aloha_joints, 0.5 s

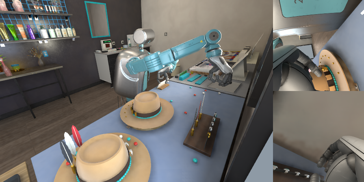R joints 132 54 -98 68 74 -98 55, 596 -481 1057, -16 8 -98, 65 -74 -16, 7, tips 18 31 107, 18 63 108, 6 43 74. L joints 75 6 -64 109 98 -67 -93, 325 -162 932, 13 -74 -66, 98 21 -4, 21, tips 15 -22 124, 15 -72 125, 7 -43 74. Torso joints 184. Base. Camera 356 -1120 1320, -23 87 -44, 97 23 -6
[1.301, 0.097, -1.109, 1.896, 1.711, -1.175, -1.617, 0.22, 0.015, -0.022, 0.124, 0.015, -0.072, 0.125, 0.007, -0.043, 0.074, 2.298, 0.941, -1.707, 1.184, 1.285, -1.710, 0.962, 0.08, 0.018, 0.031, 0.107, 0.018, 0.063, 0.108, 0.006, 0.043, 0.074, 0.184, 0.000, 0.000, 0.000]

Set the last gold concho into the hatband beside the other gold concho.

[1.301, 0.097, -1.109, 1.896, 1.711, -1.175, -1.617, 0.22, 0.015, -0.022, 0.124, 0.015, -0.072, 0.125, 0.006, -0.044, 0.073, 2.262, 0.976, -1.722, 1.215, 1.236, -1.719, 1.123, 0.08, 0.018, 0.031, 0.107, 0.018, 0.063, 0.108, 0.006, 0.044, 0.073, 0.184, 0.000, 0.000, 0.000]
